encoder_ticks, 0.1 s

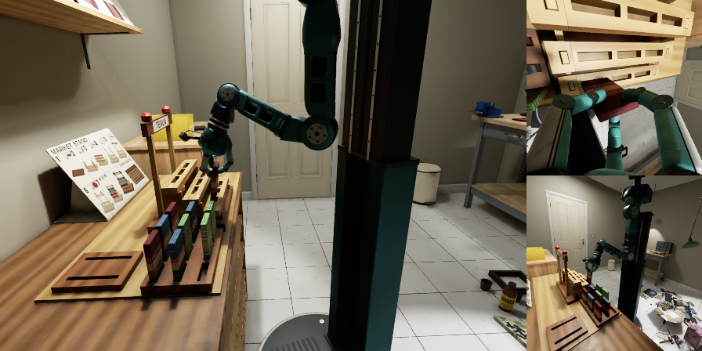R joints 35 -9 126 17 -94 99, 323 -197 191, 1 -47 -88, -73 -61 31, 25, tips 0 -24 153, 20 12 152, -13 7 151. Torso joints 837. Base. Camera 418 712 472, -25 -91 -32, -96 28 -3
2443,1944,3485,2244,983,3177,25,0,-24,153,20,12,152,-13,7,151,837,0,0,2048

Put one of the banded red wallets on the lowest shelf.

2443,1940,3472,2244,999,3173,10,0,-19,151,14,8,150,-1,1,144,837,0,0,2048
